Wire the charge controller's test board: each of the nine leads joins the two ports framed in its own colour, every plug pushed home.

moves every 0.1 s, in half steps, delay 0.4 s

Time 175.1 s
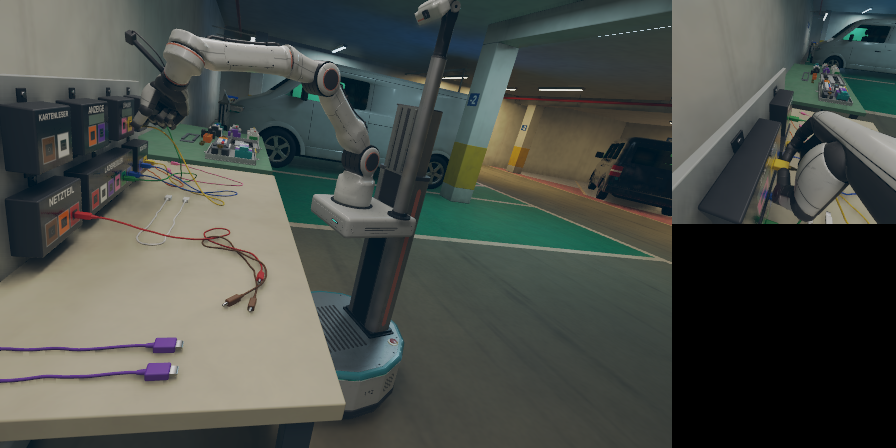C518 R367546502452587491481500598002t523550654i525583657m509564589r486561579l468560572e484487547

Rt501495500m500499508r500497508l501498505
Rt501499501i500501500m499500509r500498505l502497508
R501496501m499499508r500496506l501498505
R501490499m500499507r500497505l500500504
R503480497l501500502
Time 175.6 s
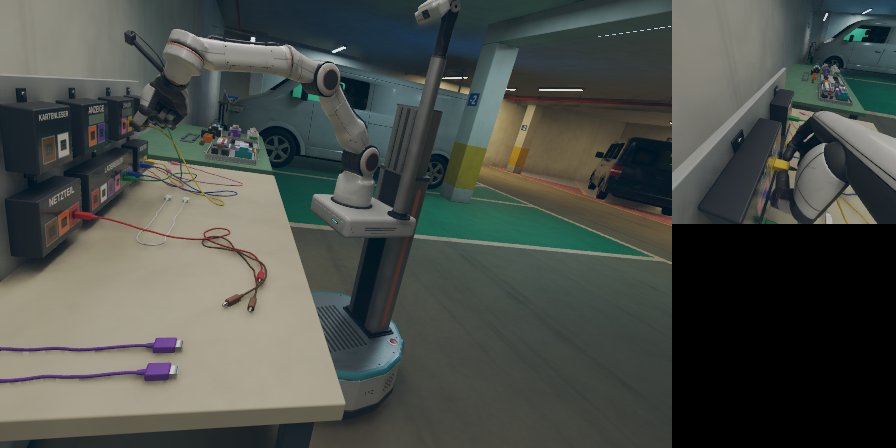C518 R367546502452587491481500598012t524543654i525590656m509563594r486560581l468559575e484487547

R507472498m500500502r500500503l501500502
R514466500r500501502
R526466502r500501502l500499502
R540472507500502500500t500497500i500502500m500500501r500501502
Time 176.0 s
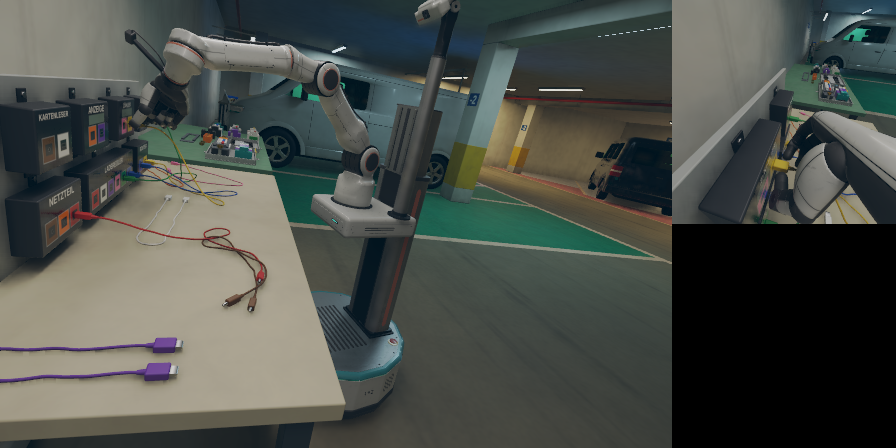C518 R367545502452587491481500598011t524543655i525591657m509562604r486555590l469557581e484487546

R564486519499508499500t499491500i499508500r500501502l501499501
R586502528496516496500
R594518534497522494500
R592532534497526494500
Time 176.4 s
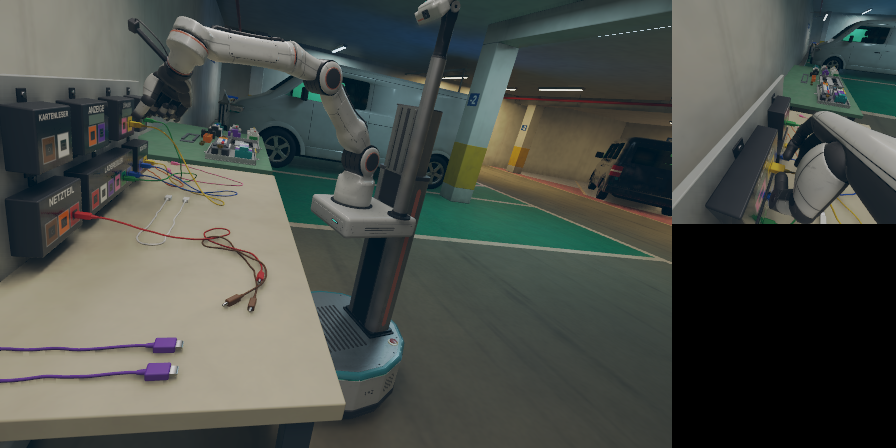C518 R371538502452587491481500598011t524543655i525590657m509562605r486556592l469556584e488483548

R587542533497528494500
R580542531498530496500
R563534526500528497500
R542522517500524497500
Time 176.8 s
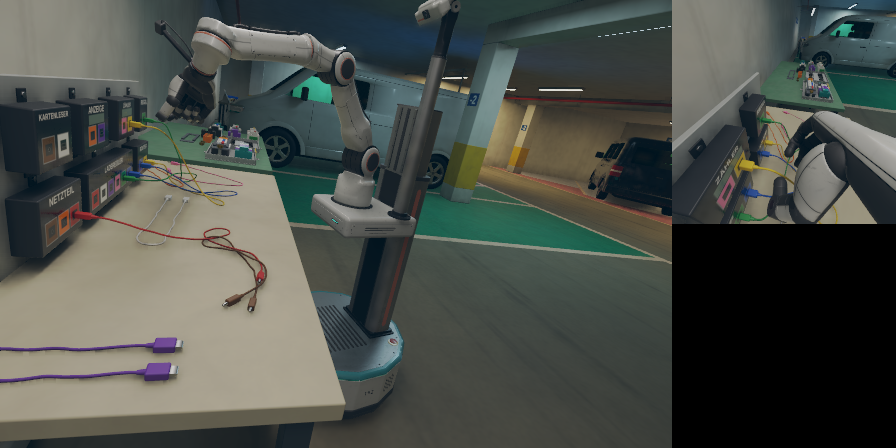C518 R389540507453588495494502600024t523535655i524598657m509562606r486557594l470556584e497474554

R520512511500514497500
R506504505
hold
hold
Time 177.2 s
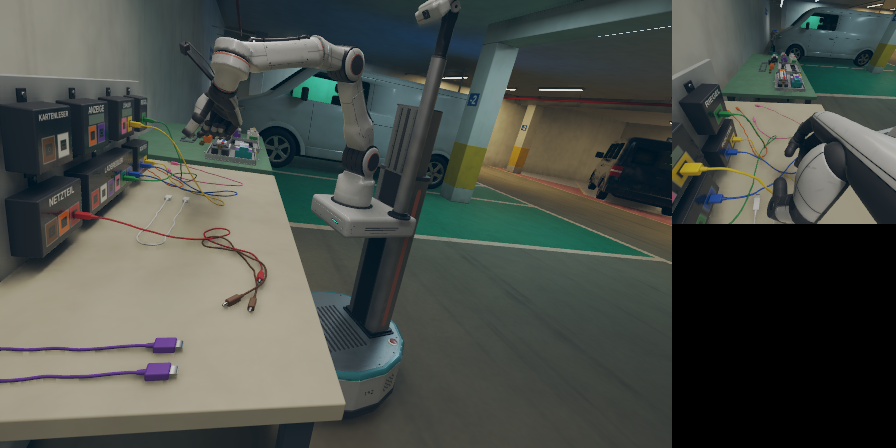C518 R404547513453588502512504599024t523535655i524598657m509562606r486557594l470556584e501472555

B501501500
B508506500
R501498501 B520514500
B531521500
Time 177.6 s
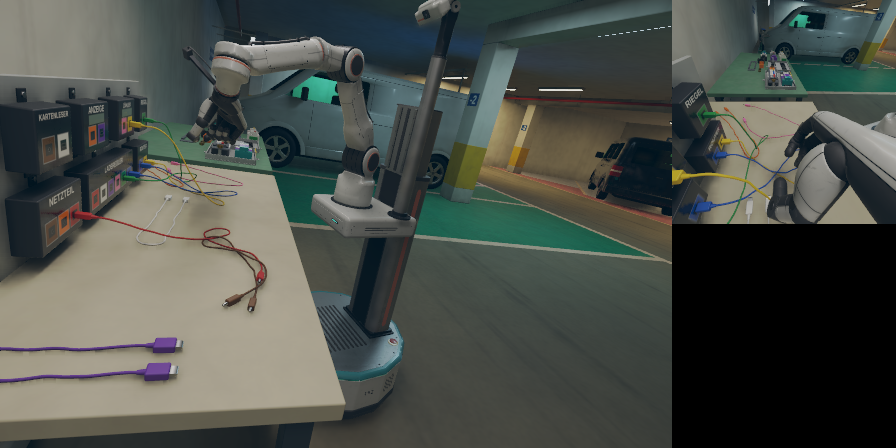C518 R406549514454589505518504598024t523535655i524598657m509562606r486557594l470556584e500472554

B534522500
B527518499
B513509499
hold
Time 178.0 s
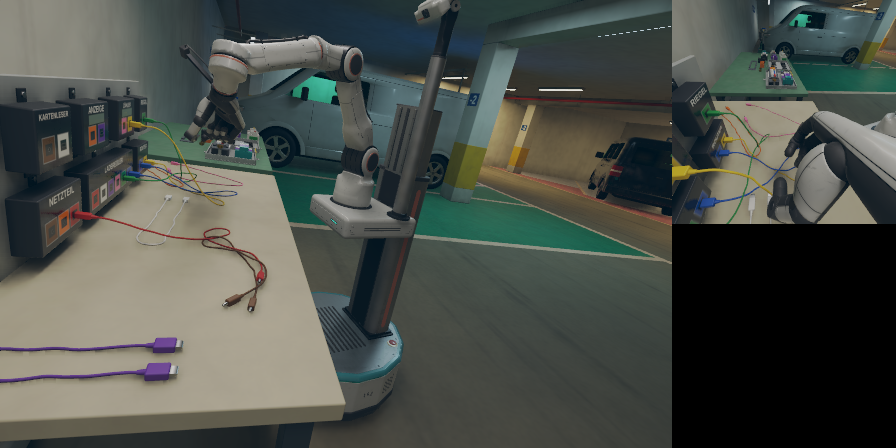C518 R405548511454589504518504598024t523535655i524598657m509562606r486557594l470556584e498472550

hold
R500498503499500501500
hold
hold
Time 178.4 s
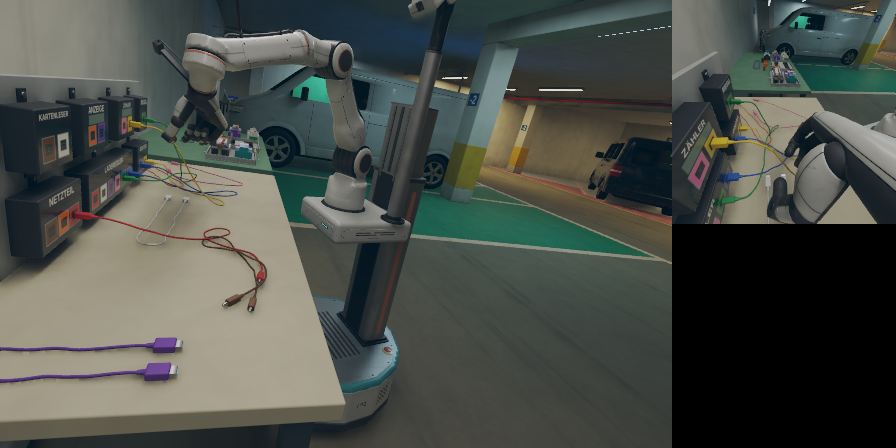C518 R397549497454589506518503598024t523535655i524598657m509562606r486557594l470556584e492473538

hold
hold
R524516509500512500500
R544538517501524501500
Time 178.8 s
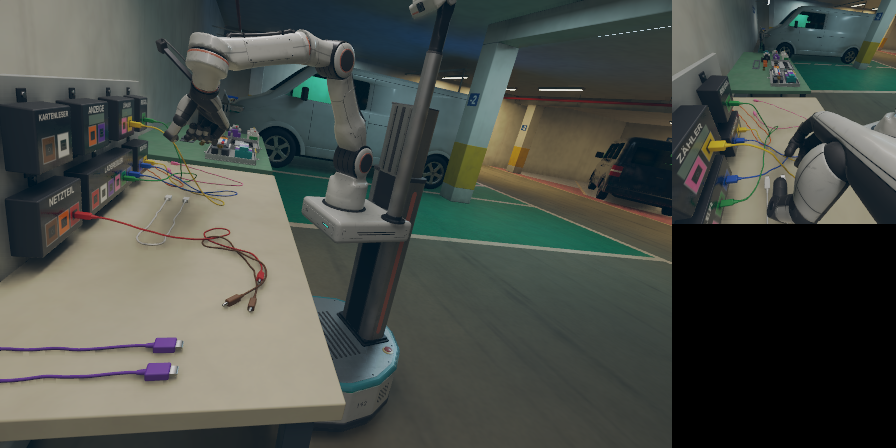C518 R398549498454588505518504598024t523535655i524598657m509562606r486557594l470556584e492473539

R546568518506532503500
R535594519508540500500
R506604511507542501500
R482594505504540504500
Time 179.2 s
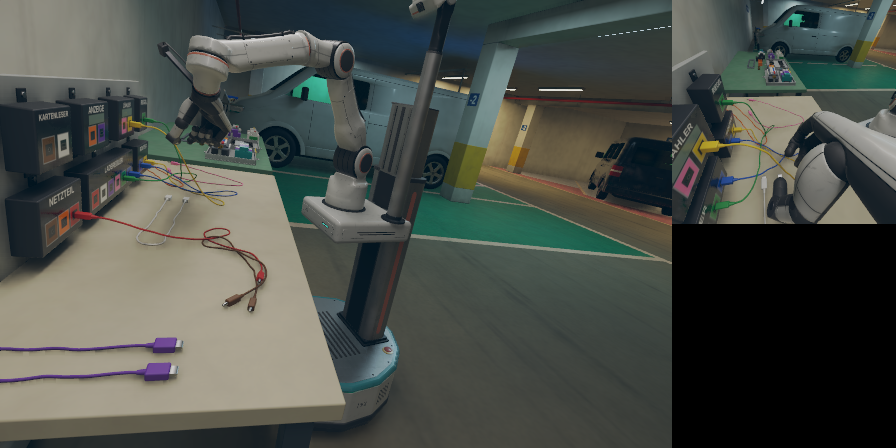C518 R401551500454588508524504597024t523535655i524598657m509562606r486557594l470556584e492473538

R477574501503530506500
R483548501502518504500
R490524502499510501500
R496508502497504500500
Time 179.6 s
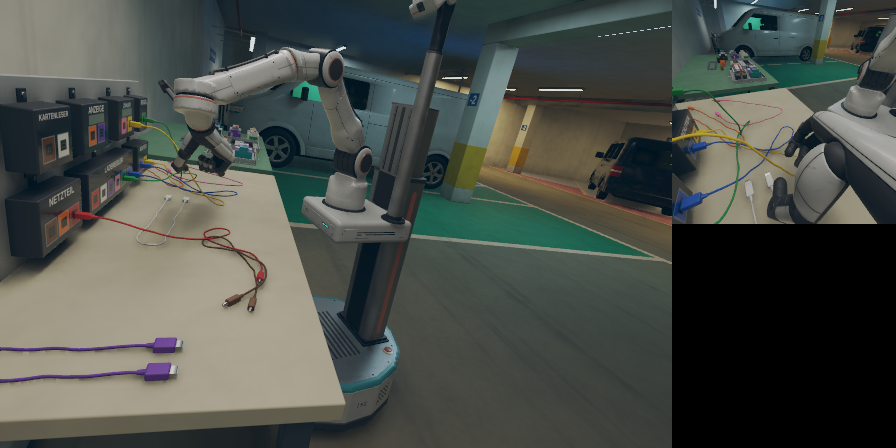C518 R406571503457586526552500586024t523535655i524598657m509562606r486557594l470556584e485480530

R499502501
hold
R500498503
hold
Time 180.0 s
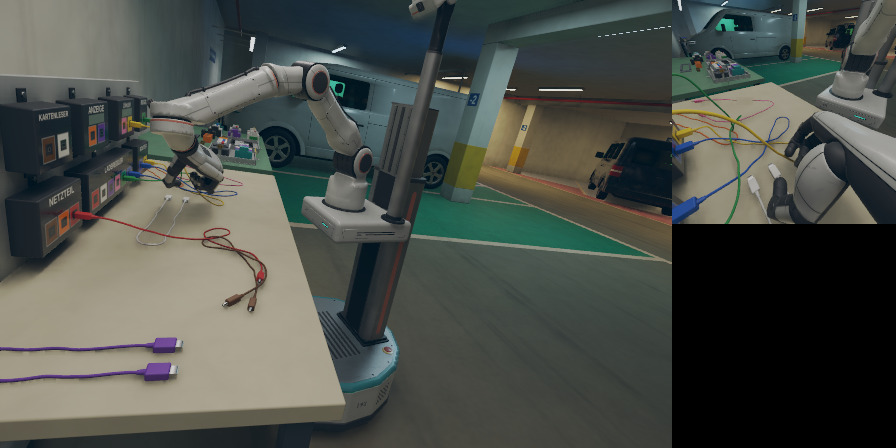C518 R403581503459585534563499578024t523535655i524598657m509562606r486557594l470556584e477491524

hold
hold
hold
hold
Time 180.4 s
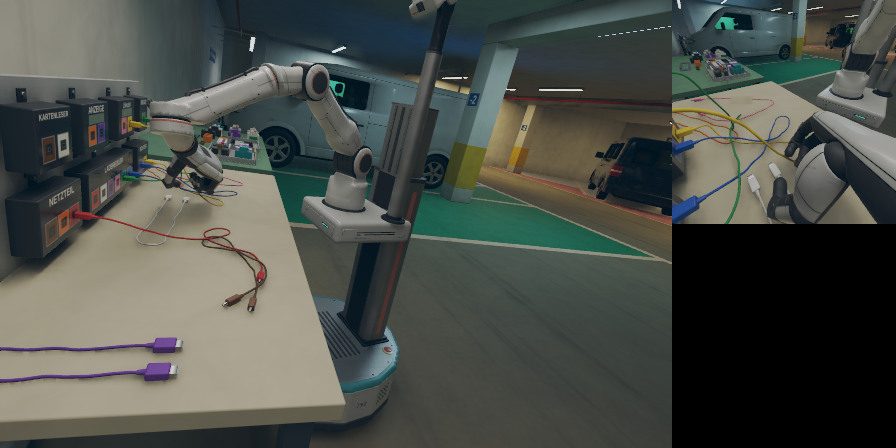C518 R403581503459585533563500578024t523535655i524598657m509562606r486557594l470556584e477491524

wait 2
R495526526500502500500
R489550544500504500500
R489552541
R495536523
R499526510
R499524504
R500520503
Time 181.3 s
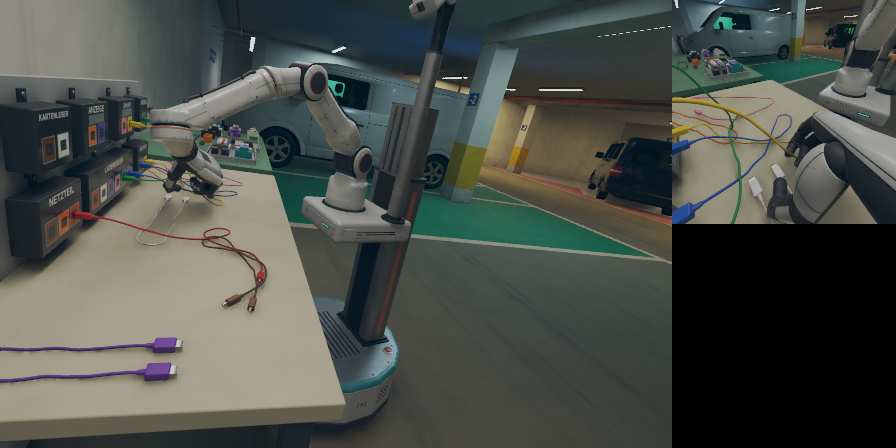C518 R401587508460585534564500577024t523535655i524598657m509562606r486557594l470556584e475492525

R500514503
R501512501t501506500i500497500
R501512501t500508500i500496501
hold
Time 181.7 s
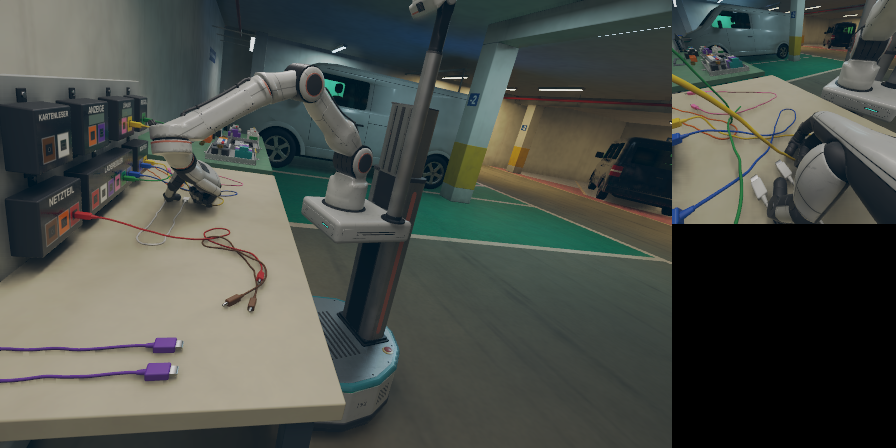C518 R400594511460585534564500577024t523535655i524598657m509562606r486557594l470556584e473494525

R500510503t499503500i500497501
Ri500497501
Ri500497502
Rt499501501i500497502
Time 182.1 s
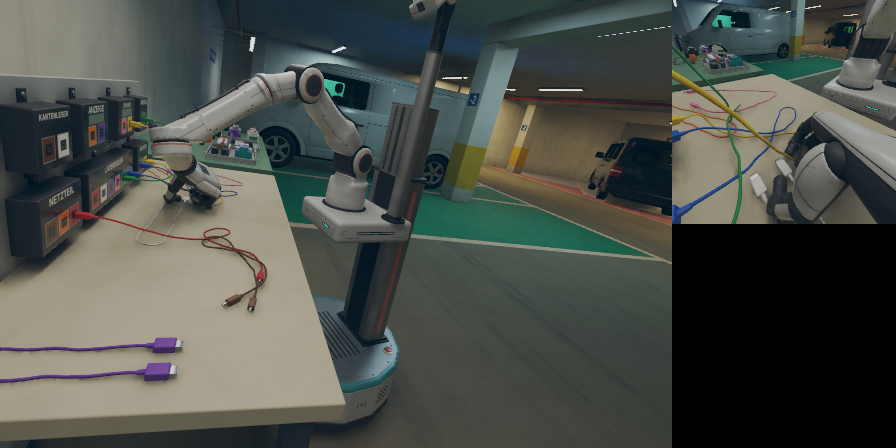C518 R400595510459585534564500577017t526540654i525595655m509562606r486557594l470556584e473494525

Rt499502501i500497502
Rt499503501i500497502
Rt498504500i499497501
Ri499496501
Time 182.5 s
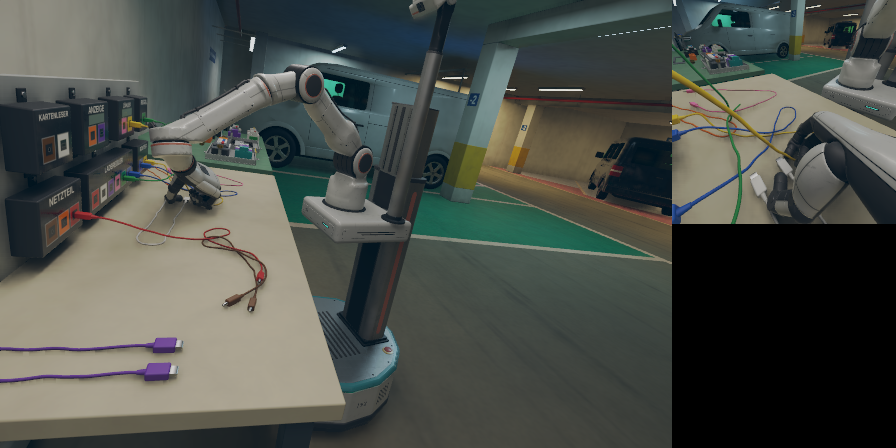C518 R400595510460585534564500577013t526542654i525591655m509562606r486557594l470556584e473494525

Rt498503500
Rt499503500i500497501
Ri500496501
Rt499503500
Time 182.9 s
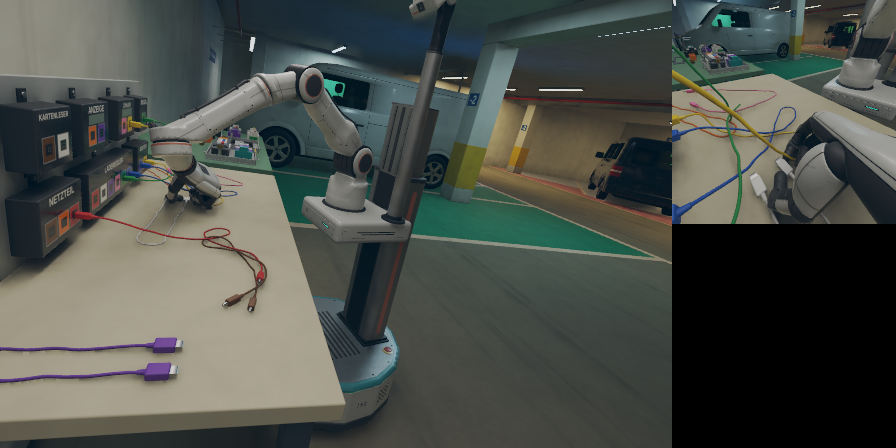C518 R400595510460585534564500577009t526545654i525588655m509562605r486557594l470556584e473494525

Ri500498500
Rt500510496i502492496m500500496r500501497l500500497
Rt501517493i503485493m500499495r500500496l501500496
Rt501518492i503484492r500500496
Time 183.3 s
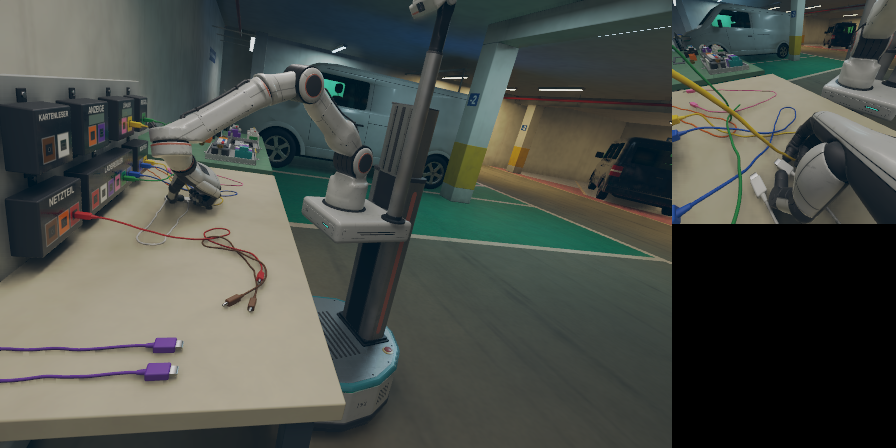C518 R401595510460585534564500577006t526546654i525585656m509561605r486557594l470556584e473494525

Rm500500495r500500496l501501496
Rm500500495r500500496
Ri502484493r500500496l501501497
Rm500500496r500501496l500501497
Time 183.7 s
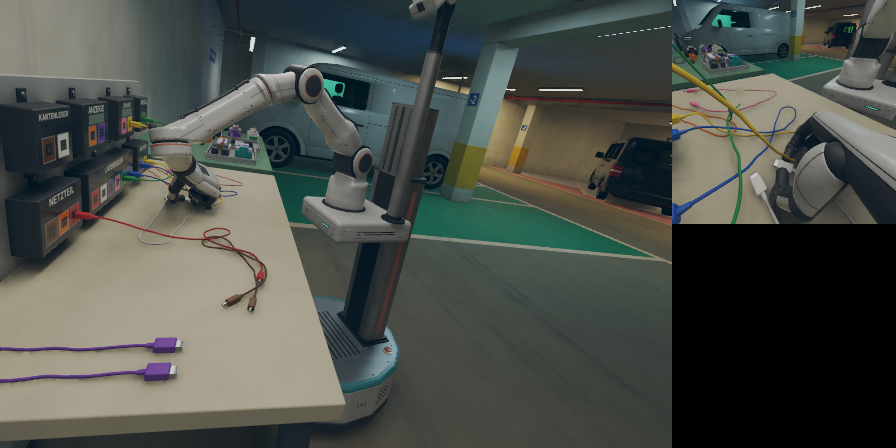C518 R400595510460585534564500577001t526549653i527583654m509561601r486557591l470556581e473494525

Rt501517493m500500496r500501496l500501497
hold
Ri503483492m500501497r499501496l500501497
hold
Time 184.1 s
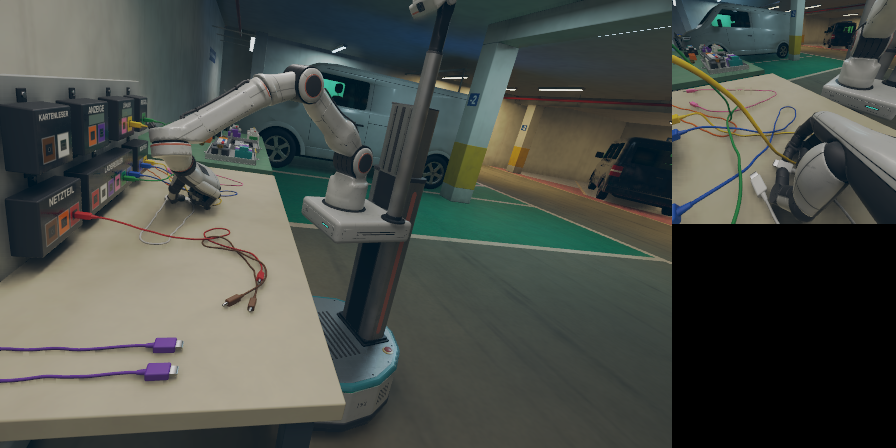C518 R400595510460585534564500577001t526550653i526583655m509561596r486557586l470557577e473494525

R503504503
R503502503m500501498r500501499l500501499
R503500503t500513494i502489494m500501501r500501502l500500501
Rt499502498i500499498m500500509r500499508l501498505
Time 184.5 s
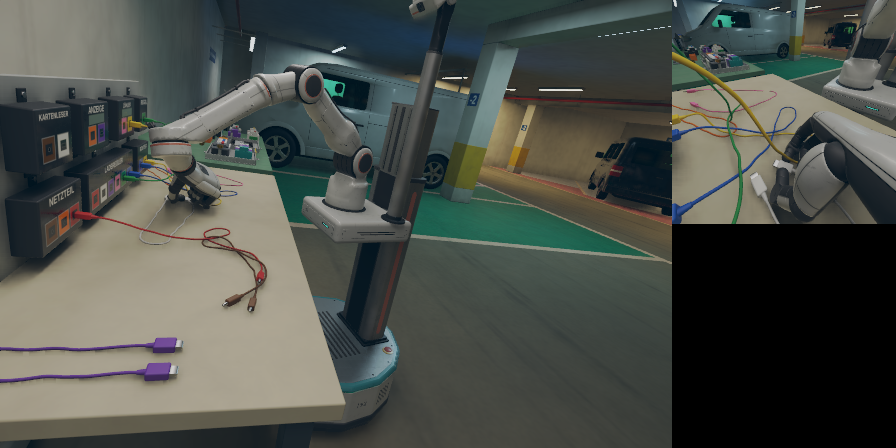C518 R400595510460585534564500577001t526550653i526583655m509562591r486558581l469558573e473494525

Rt499493501i499508501m500497512r500499507l501497510
Rt499491501i498510501m500499508r500499505l501498506
Rt499490502i498510502m500500503r500498505
Rt499493502i499508502m500500503l500500503
Rt499495502m500500503r500500503
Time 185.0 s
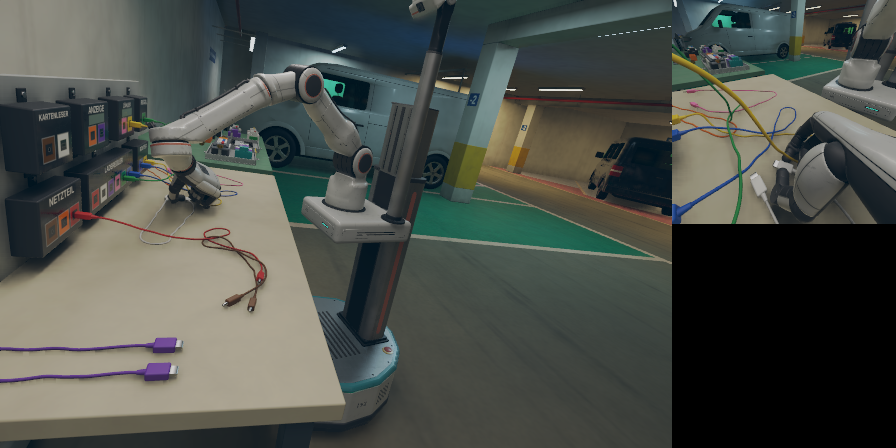C518 R400595510460585534564500577002t525549653i526583655m509562596r486558585l469557576e473494525

R500500503m500500503r500501502
R501490501m500501502r500501502l501499502
R503478500t499495501i499505502
R507476501t499493500i499507500
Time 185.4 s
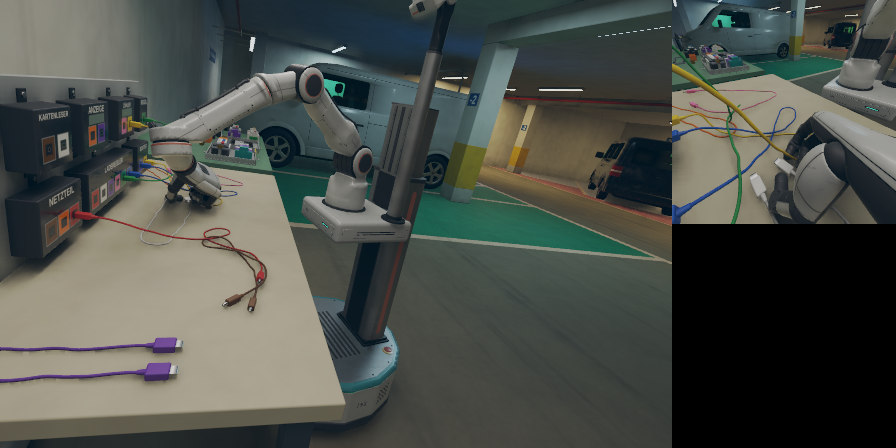C518 R401595510460585534564500577014t525541654i525592656m509561602r486556591l470556581e473494525

R509484503t498490507i498510507
R509490505t496492509i498509510
R509490505i498505508
R509490505t499498504
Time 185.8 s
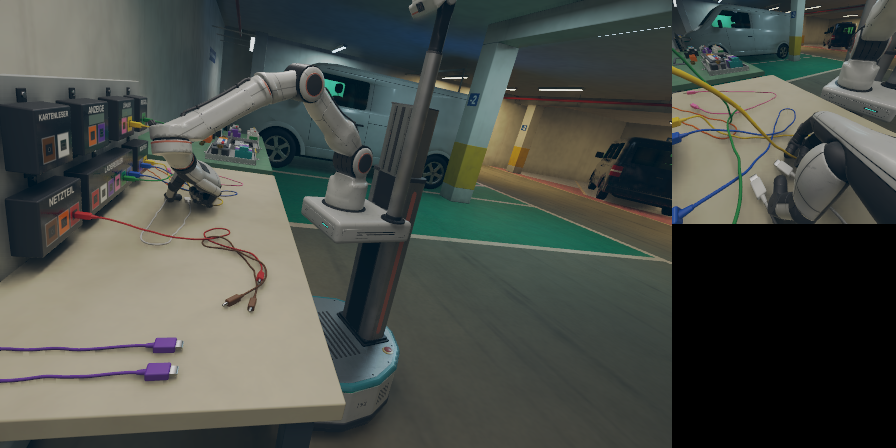C518 R401592510460585534564500577020t524537656i524596657m509561605r486557593l470555585e474493525

R507492504
R507492504
R510490504t501499500
R514486500
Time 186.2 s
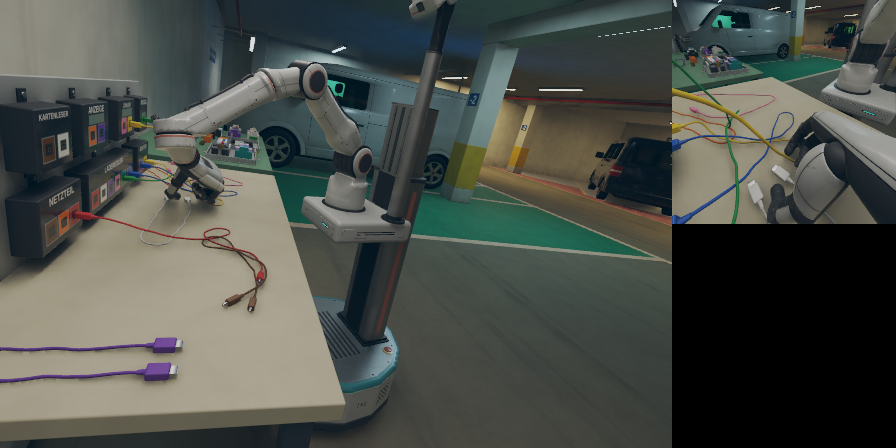C518 R402590511459585534564500577036t520527664i522607667m509561605r486557594l470555585e475491526

R520482497
R521480495
R521478492
R521476487
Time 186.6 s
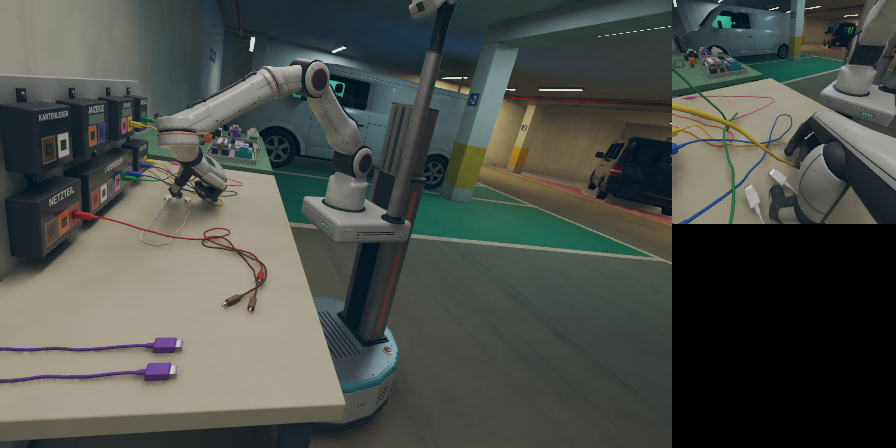C518 R404588511459585534564500577037t521526665i521607667m509561605r486557594l470555585e477488527

R522474480
R525472474
R523472475
R515482487
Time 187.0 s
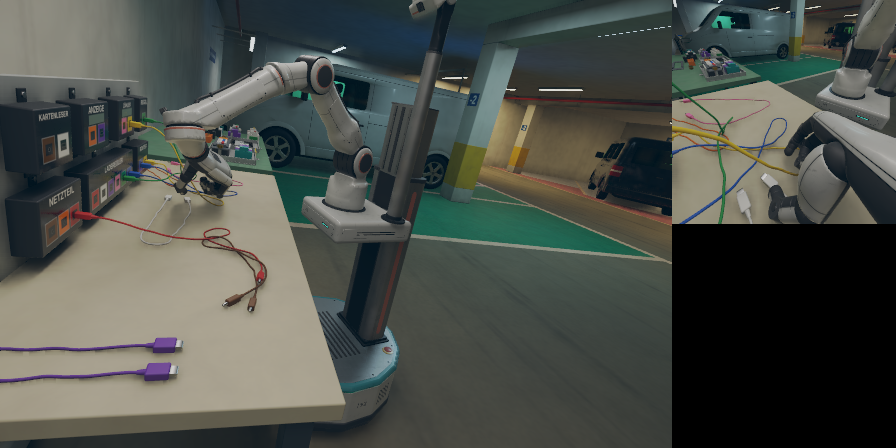C518 R408584509459585534564500577037t522526665i521607667m509561605r486557594l470555585e479486528

R506494497
hold
hold
hold
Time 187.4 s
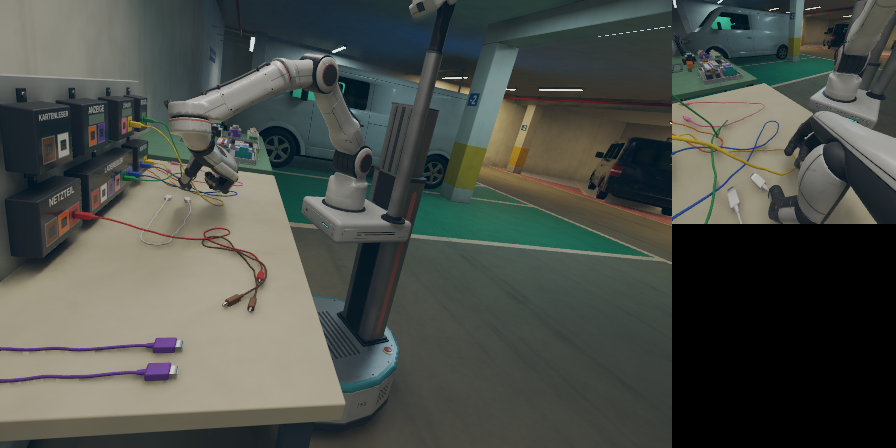C518 R414578503460585534564500577037t522526665i521607667m509561605r486557594l470555585e483485526

R506496500497486492500t500502497i501498496
R508494497494470483500t502508489i503493489
R507490490491458478500t502512490i502489491
R502492483486452474500t500505499i500496500m500500499r500501499l500501499
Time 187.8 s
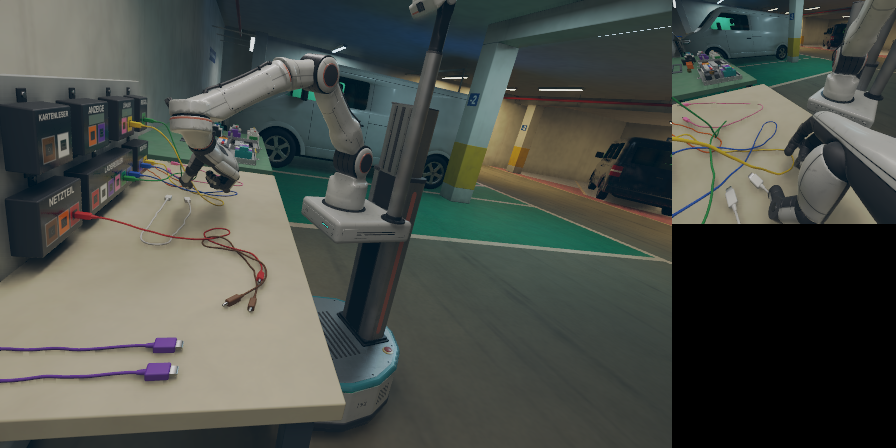C518 R414577503460585534564500577037t522526665i521607667m509561605r486557594l470555585e483485526

R499492477486448474500t500498500i500501499m500500501r500501500
R495494476488448475500t500498498i500497498
R491494472488446475500i501500496r500500501
R489496471489446476500t501502498i501498499
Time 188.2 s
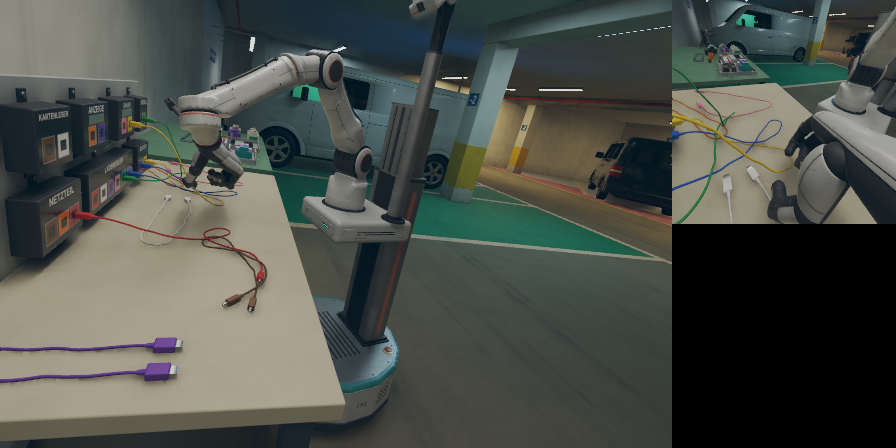C518 R415577500465592519543497590023t523535656i523598657m509561605r486557594l470555585e488479531

R489496468489444479500t501505500i500498500
R489498468490444482500t501509498i501492498m500500497r500500498l500500499
R486498468490444485500t500502500i500498500m500500499r499500500l500499501
R486498465491442486500t500504498i501495498m500500499r500500499l500500499
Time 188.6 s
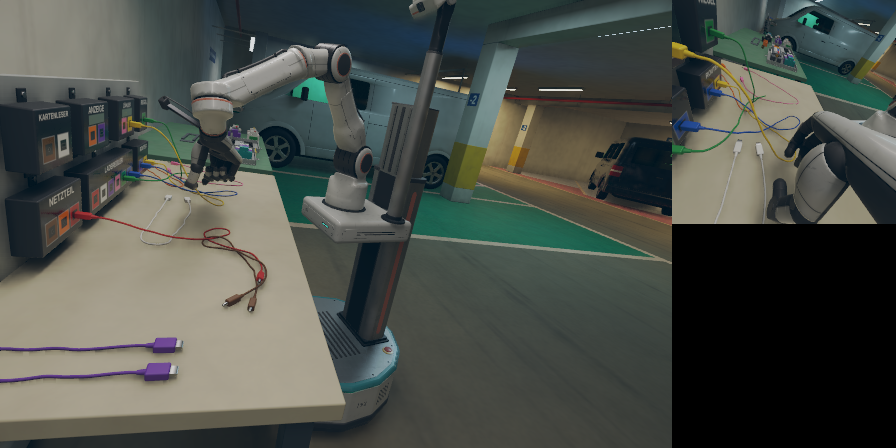C518 R415577494479598501508501600024t523533655i524597657m509561606r486557593l470556584e491475534

R485498464493442487500t500498501i500503501m500500502r500500501l501500501
R485500464494442489500
R485502464494442492500i499503501
R485504464497442494500
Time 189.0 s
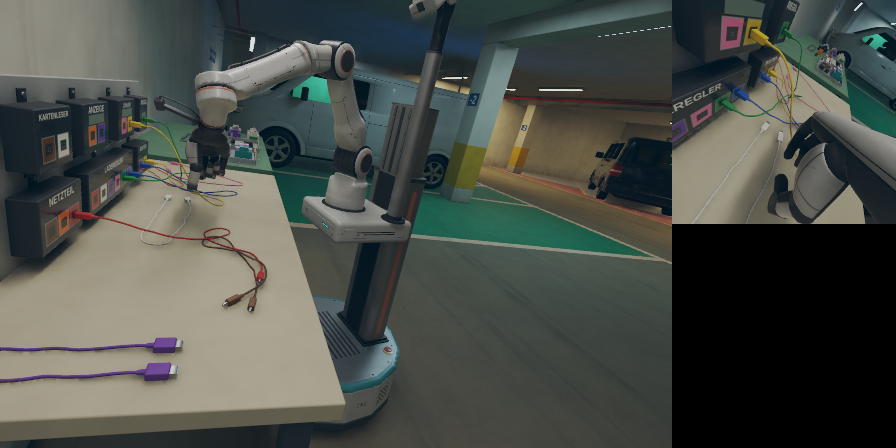C518 R413577484499599487461511591016t524540654i524593656m509561604r486557593l469555584e493472538

R485508467497442497500
R485510469497442497500
R488510481499456499500
R491508492499470501500
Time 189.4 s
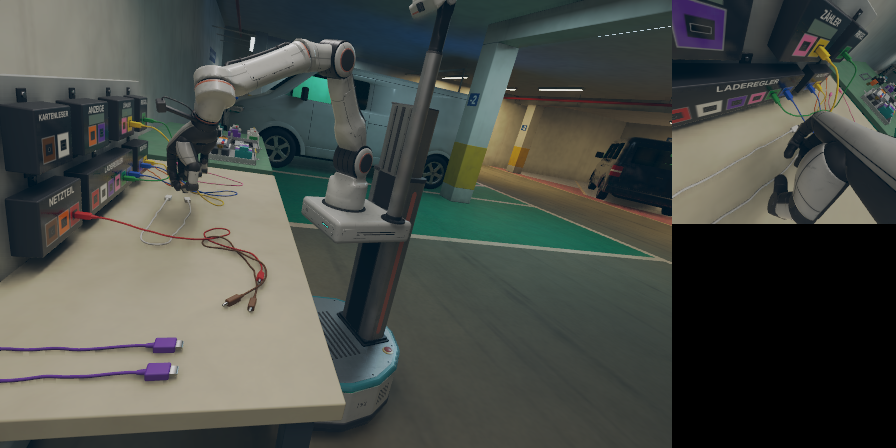C518 R410578476513598487430518569018t524539655i524595656m509561606r486557594l470556585e492472539

R496506499499484501500
R499502501499494501500
R499500501
hold
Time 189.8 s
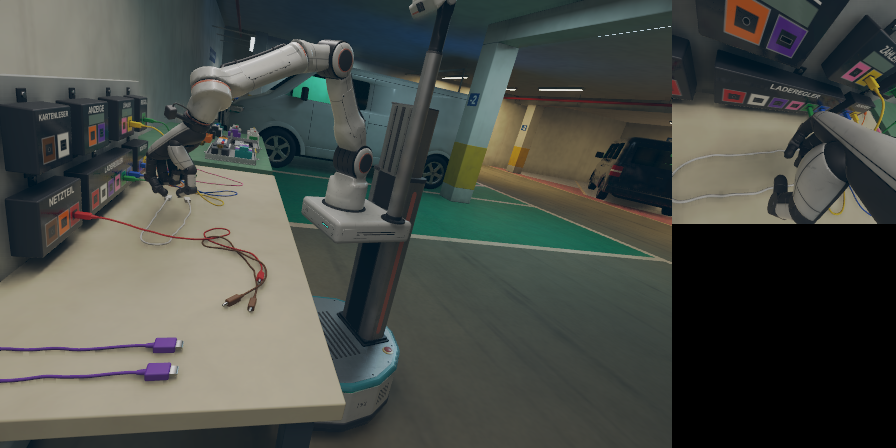C518 R407580470520598493409521535018t524538655i524595656m509561606r486557594l470556585e491472539

hold
hold
hold
R490514499
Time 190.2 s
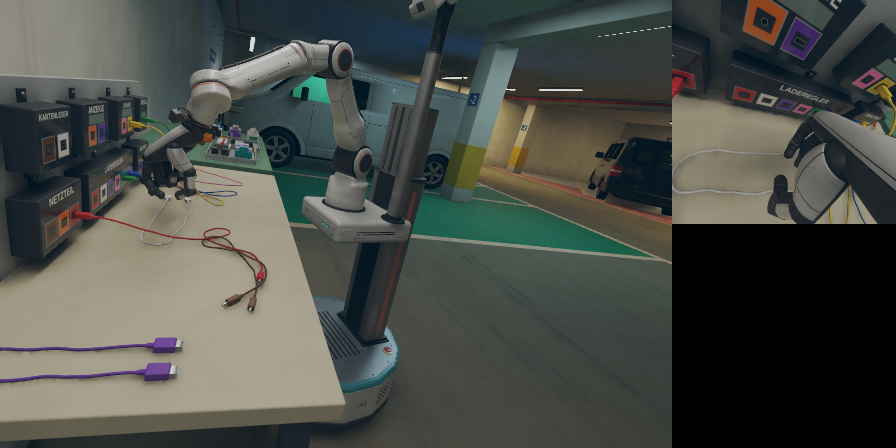C518 R406581469520598495406521528018t524538655i524595656m509561606r486557594l470556585e491472540

R481528496
R477534495
R477532495
R484532496
R493532496
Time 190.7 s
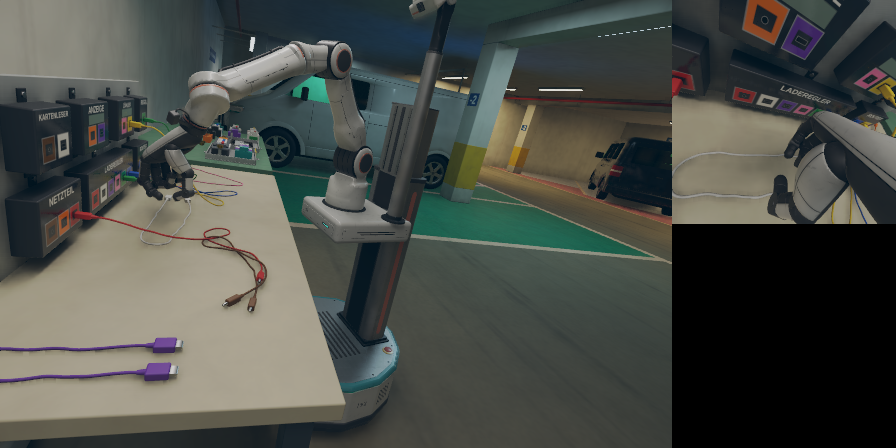C518 R405583469520598495406521528018t524538655i524595656m509561606r486557594l470556585e490473539

R499522499
R503510500
R516502498
R531500493
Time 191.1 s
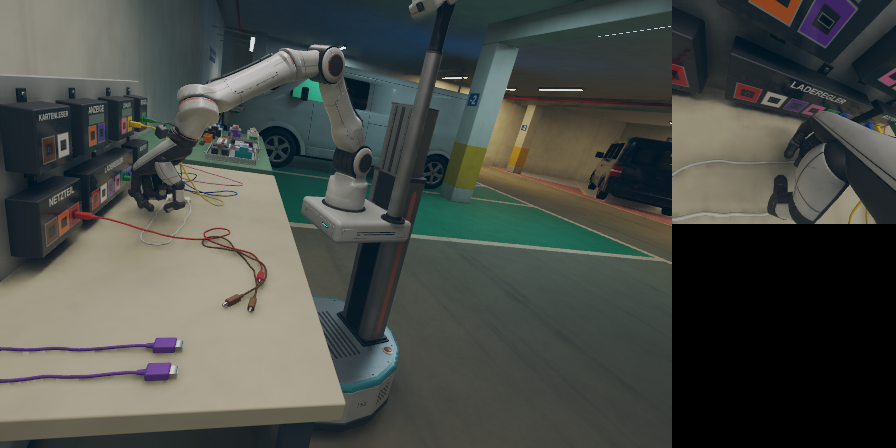C518 R401592467521598495406521528018t524538655i524595656m509561606r486557594l470556585e485478535

R538500492
R538500492i500500501
R539500493
R538500492
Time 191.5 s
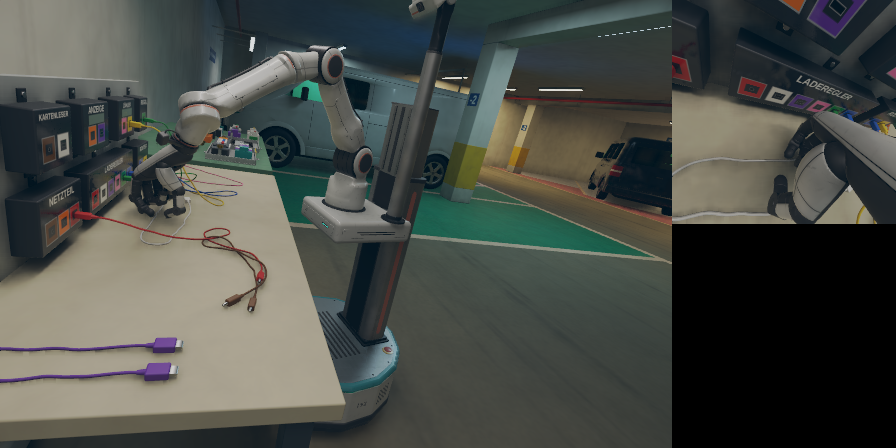C518 R403593466520598494406521528018t524538655i524595656m509561606r486557594l470556585e485478534

R539500490
R537502493500500500500
R525504496503500508500
R514506500506500520500
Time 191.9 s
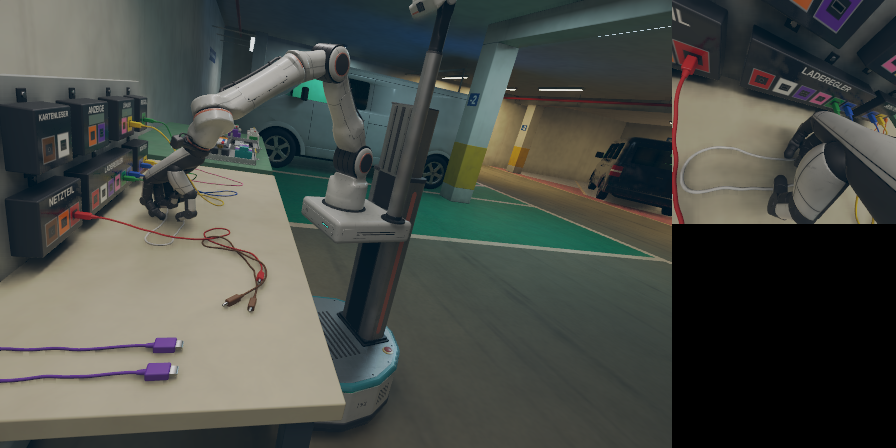C518 R412593464519598494406520528019t524538655i524595656m509561606r486557594l470556585e490476534

R508506500508500524500
R507506501506500522500
R504506501503500514500
R501508501
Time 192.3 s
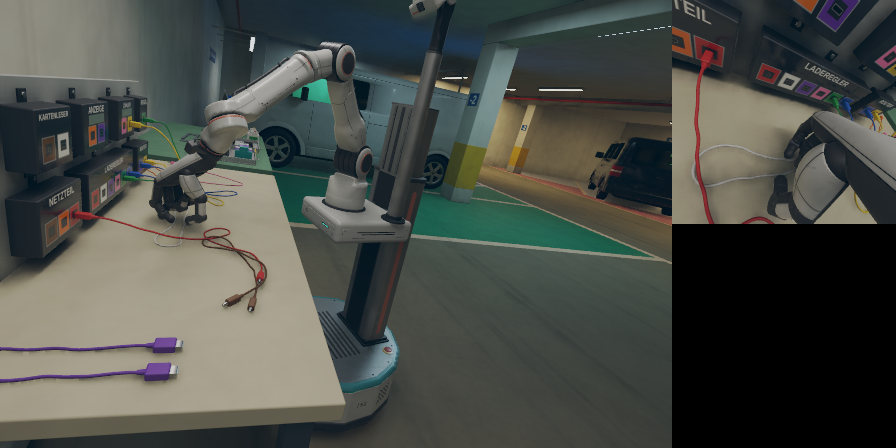C518 R417594463511599497405512528019t524538655i524595656m509561606r486557594l470556585e494474534

hold
hold
Rt500505500i500496501
hold
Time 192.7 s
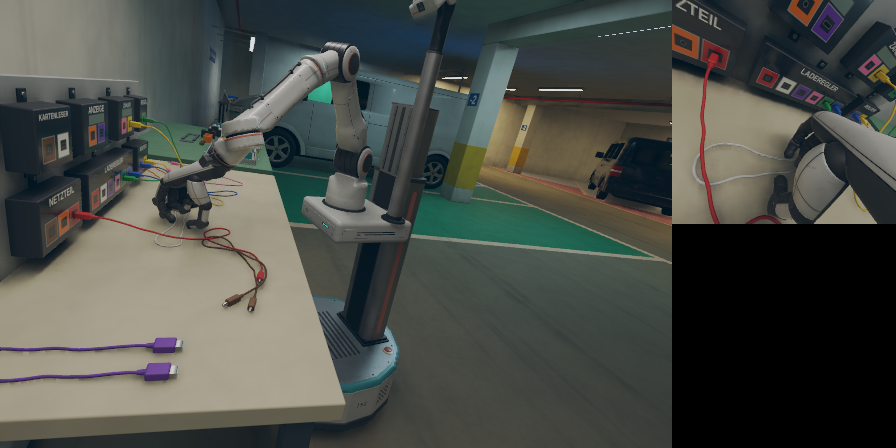C518 R417595462500600500404500528018t524538655i524594656m509561606r486557594l470556585e496474532

hold
Rt500502500i500496501
Ri500496501
Rt500502500
Rt500503500i500496501
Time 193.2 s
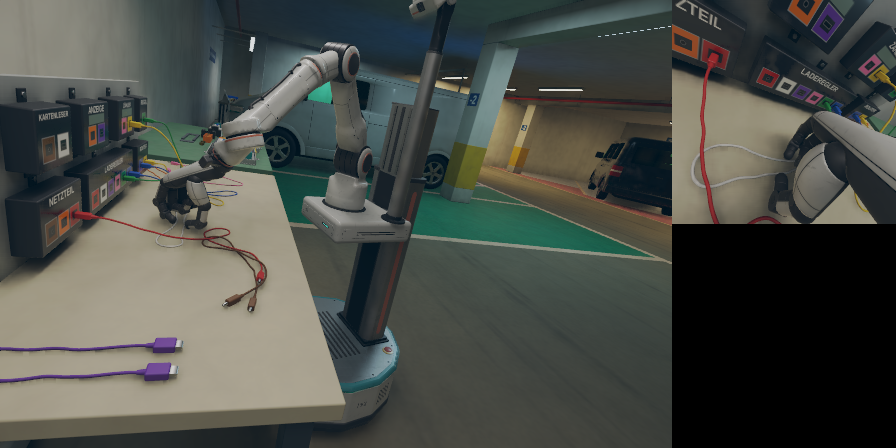C518 R417595462500600499404500528013t524542655i525591656m509561606r486557594l470556585e496474532

Rt500503500i500496501
Rt500503500
Rt500503500i500496501
Rt500503500i500496501
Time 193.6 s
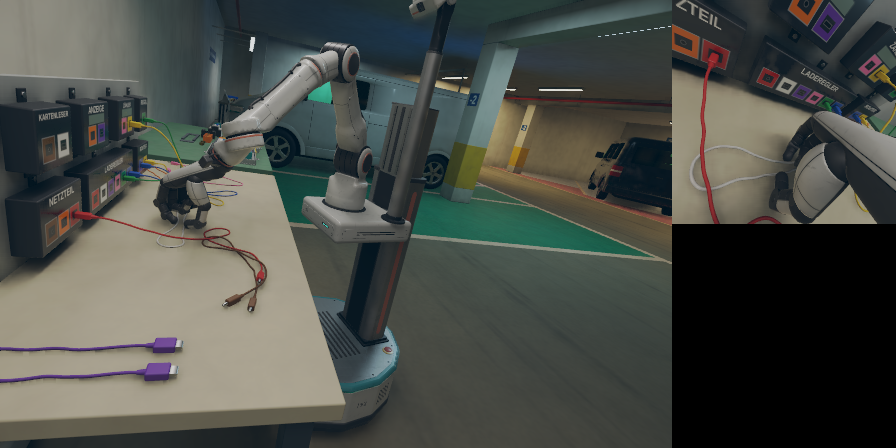C518 R417595462500600499404500528008t524545654i525587656m509561606r486557594l470556585e496474532

Rt500504500
Rt500504500i500496501
Rt500504500i500496501
Rt500504500
